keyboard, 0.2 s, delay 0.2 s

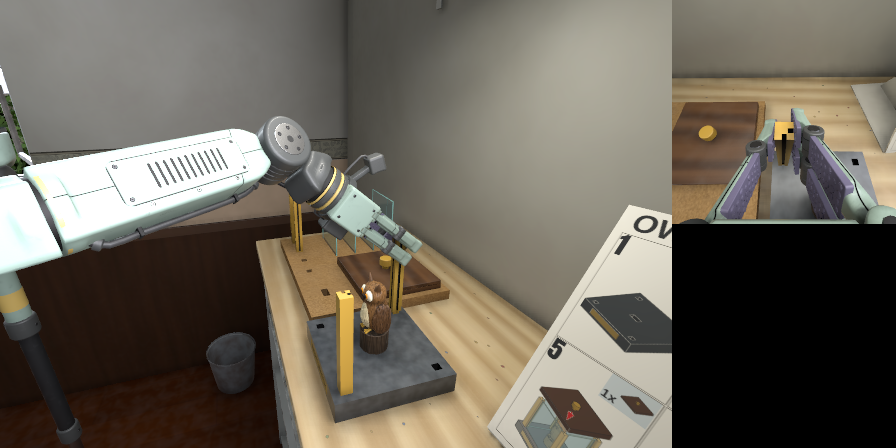R 102 223 489, 73 64 22, 28 0 -96, 15. Base. Camera 378, 0 35 94, 100 1 0

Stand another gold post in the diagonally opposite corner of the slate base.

> f2 x8
